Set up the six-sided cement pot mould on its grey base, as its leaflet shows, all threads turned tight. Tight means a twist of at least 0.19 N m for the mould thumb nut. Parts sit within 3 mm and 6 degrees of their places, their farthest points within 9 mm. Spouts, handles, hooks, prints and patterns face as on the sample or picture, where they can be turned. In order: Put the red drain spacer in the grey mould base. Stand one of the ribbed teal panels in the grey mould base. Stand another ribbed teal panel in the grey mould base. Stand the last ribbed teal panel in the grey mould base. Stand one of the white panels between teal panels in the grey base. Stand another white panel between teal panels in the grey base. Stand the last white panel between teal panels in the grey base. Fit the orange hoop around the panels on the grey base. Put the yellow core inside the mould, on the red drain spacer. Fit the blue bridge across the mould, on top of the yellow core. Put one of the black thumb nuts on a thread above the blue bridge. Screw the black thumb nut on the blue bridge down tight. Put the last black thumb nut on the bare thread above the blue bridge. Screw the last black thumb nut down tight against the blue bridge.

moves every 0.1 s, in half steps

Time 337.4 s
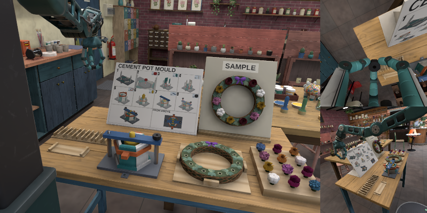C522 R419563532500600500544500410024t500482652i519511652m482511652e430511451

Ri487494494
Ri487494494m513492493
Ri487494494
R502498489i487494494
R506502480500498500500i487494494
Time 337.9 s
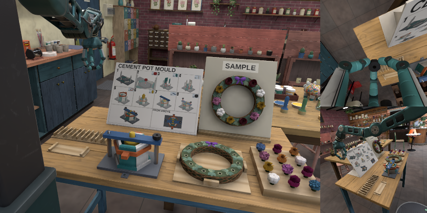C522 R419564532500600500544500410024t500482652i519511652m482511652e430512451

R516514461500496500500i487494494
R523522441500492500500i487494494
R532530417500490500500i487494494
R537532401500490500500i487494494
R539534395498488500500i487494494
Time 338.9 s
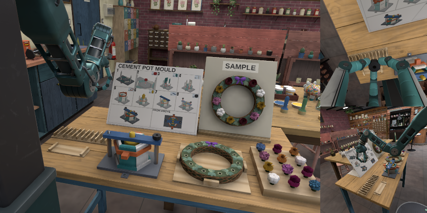C522 R435577491500600501558501418024t500482652i519511652m482511652e439553417

R540534396498488500500i487495494
R540534396498488500500i487495494
R540536396498488498500i487495494
R540536396498488498500i487495494
R540536396498488500500i487495494
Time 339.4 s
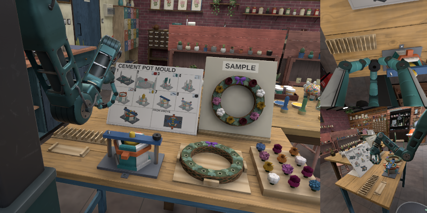C522 R446587461500600501567500426024t500482652i519511652m482511652e440563394

R538534397498488500500i487495494
R534530406498488500500i487495494
R531526419498490498500i487495494
R523520441498494498500i487495494
R514514464498496500500i487495494
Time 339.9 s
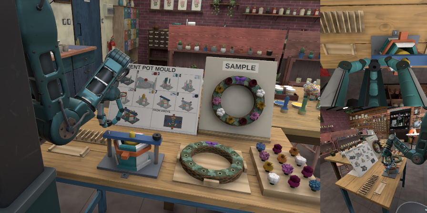C522 R454594439500600501574500432024t500482652i519511651m482511652e436567377

R507508484i487495494
Ri487495494
R500500500i487495494
Ri487495494m513492493
Ri487495494
Ri487495494m513492493
Ri487495494m513492493
Ri487495494m513492493
Ri487495494m513492493
R500500502i487495494m513492493
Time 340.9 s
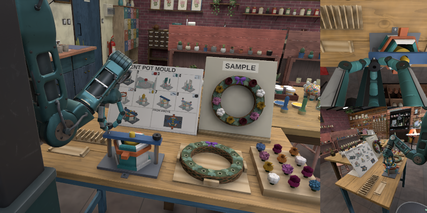C522 R455595437500600500574500433024t500482652i519511651m482511652e436567375

R500504502i487495494m513492493
R500508502i487495494m513492493
R500510500i487495494m513492493
R500510500i487495494m513492493
R500510500i487495494m513492493
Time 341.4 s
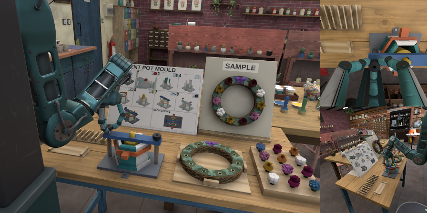C522 R455598437500600500574500433024t500482652i519511651m482511652e436567375

R500512500i487495494m513492493
R500512500i487495494m513492493
R500508500i487495494m513491493
Ri488495495m513492494
R500500500i488495495m513492494
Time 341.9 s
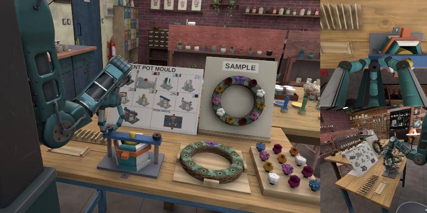C522 R455599437500600500574500433024t500482652i518511651m482511651e435567374

Ri488495495m513491494
Ri488495494m513491493
Ri488495494m513491493
Ri488495494m513491493
Ri488495495m513491493
R502502500500508500500i488495495m513491493
R502502500500526500500i488495495m513491493
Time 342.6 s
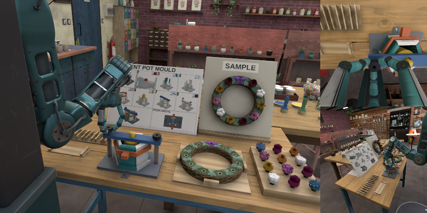C522 R455599437500600500571500430024t500482652i518511651m482511651e435567374

R500502500500544498500i488495495m513491493
R500502500500560498500i488495495m513491493
R500502500502570500500i488495495m513491493
R500502500502574500500i488495495m513491494
R500502498500570500500i488495495m513491494
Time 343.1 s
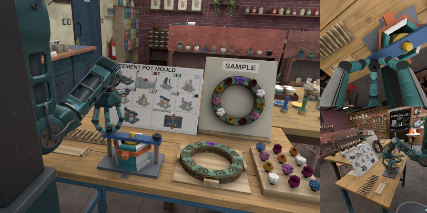C522 R455599437500600500529500404024t500482652i518511651m482511651e431567367

R500502498500560500500i488495495m513491493
R498502500502546500500t499509496i487495495m513491493
R498502500502526500500t499509496i488495495m513491493
Ri487495495m513491494
Rt499509496i487495494m513491493
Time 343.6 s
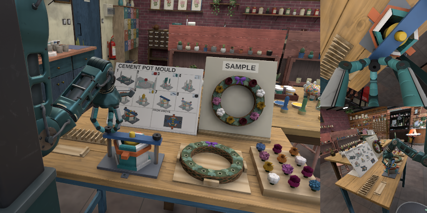C522 R456599437500600501496501400024t500482652i519511651m482511651e430566364

Rt499509496i487495494m513491493
R498502498t500505498i492497497m508495496
Rt500501500i499499500m501499500
Rt500499500i501500500m499500500
R498502498498500500500t500499500i501501500m499501500
Rt500498500i502501500m498501500
Rt500498500i502501500m498501500
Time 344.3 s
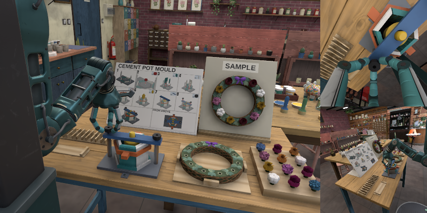C522 R455599437500600500496500400029t500479652i521512652m480512652e430566364

Rt500490499i507504500m493504500
Rt500489499i507504500m494503500
R500500500t500492500i505503500
Rt500498501i501501501m498501501
R503500497500494500500t500500501
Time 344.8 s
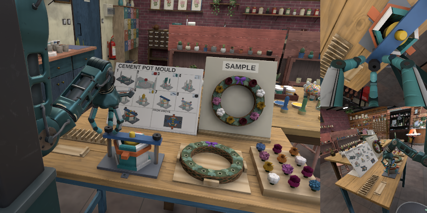C522 R455599437500600500496500400046t500469652i527516652m474515652e430566363

R508500490500484500500
R516500490500474500500
R527500508500470500500
R521500528500470500500
R491500541500470500500
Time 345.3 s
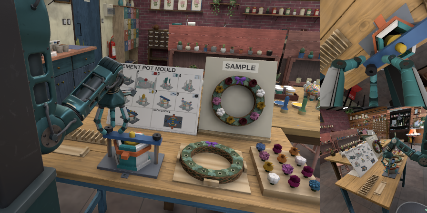C522 R459599438500600500520500402049t500469653i527516653m469518654e431567368

R462500533500470500500
R446500504500470500500m506497499
R454500469500470500500m504498499
R483500442500470502500
R514500435498470502500m500500499
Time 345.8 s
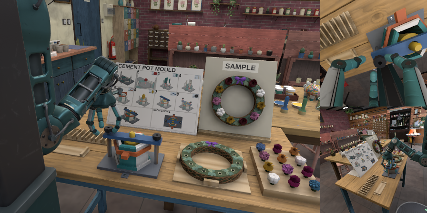C522 R451599434500600500546500411049t500469653i532518654m474515652e430567366

R542500460500472502500i492495498m499500500
R557500499500470500500
R548502540498470500500i499499499
R528504559498472498500t500506498
R488502556498472500500t500507498
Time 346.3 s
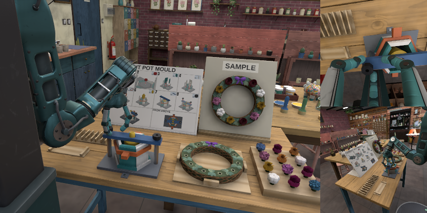C522 R460600439500600500568500427045t500469652i526515652m473516653e436567375

R456500533500476500500t500502499
R436498500500486500500
R444500470m509495498
R478500448500500500500t500499501
R520500444m502499500
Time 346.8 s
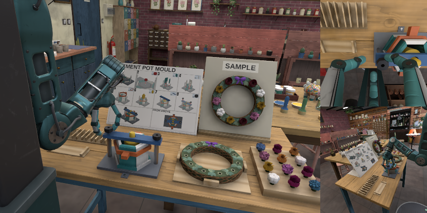C522 R451599435501600500575500434050t500469652i534520654m474515652e433567372

R549502456
R557500491i492495499m499500500
R547500534i497498500
R524502560i499500500
R489502560t500509498
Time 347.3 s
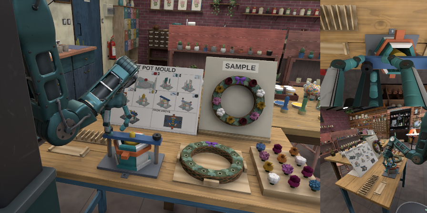C522 R460600439500600499575500433045t500468653i526515652m473515652e437566377

R457500536t500504499
R440498499t500501499
R446500469t500499500m509495498
R477502446
R516500445m501499500
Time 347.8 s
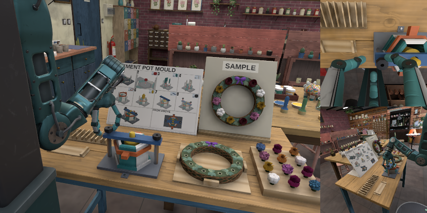C522 R451599435501600500575500433050t500469652i535520654m474515652e433567372

R548502458
R560500492i491495498
R546500532i497498499
R522502561i499500500
R489504560t500509498
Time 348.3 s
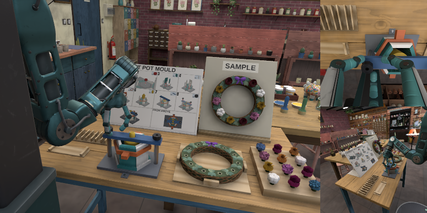C522 R460600439500600499575500433045t500468653i526515652m473515652e437566377

R457500536
R440498499t500501500
R446500469t500499500i501500500m509495498
R477500446
R516500445m501499500
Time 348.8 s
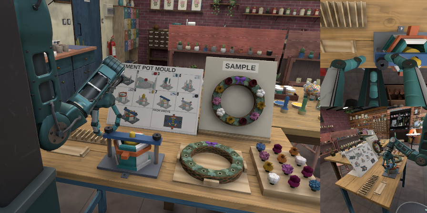C522 R451599435501600500575500433051t500469652i535520654m474515652e433567372

R548502458i492496498
R560500492i491495498
R547500534i497498499
R522502561
R489502560t500509499i501501501
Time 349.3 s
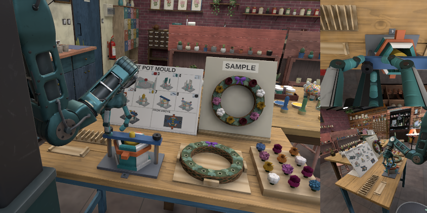C522 R460600437500600499575500433046t500467653i526515652m473515652e437566377

R457500536t500503500
R440498499
R446500469t500499500m509495498
R477500446
R516500445m501499500
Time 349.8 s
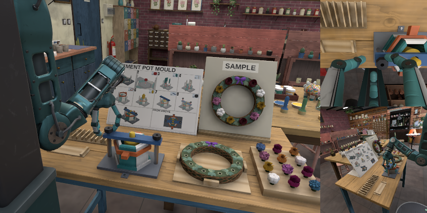C522 R451599435501600500575500433051t500469652i535520654m474515652e433567372

R548504458i492495498
R558500493i491495497
R547500534i497498499
R524500560
R490502562t500509499i501501501
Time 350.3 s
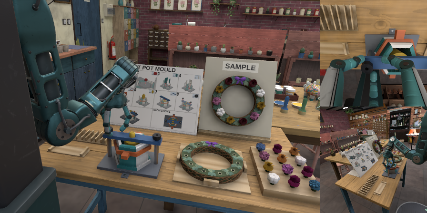C522 R460600439500600499574500433045t500468653i526515652m473515653e437566377

R457500536t500504499
R440498499t500501500
R446500469t500499500m509495498
R477502446
R516500445m501499500
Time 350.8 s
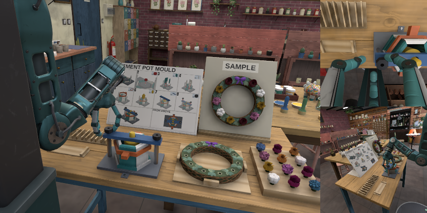C522 R451600435501600500575500433051t500469653i535520654m474515652e433567372

R548502458i492496498
R549500491i491495497
R516500523i497498499
R489500540
R488502529t500504499i501501501
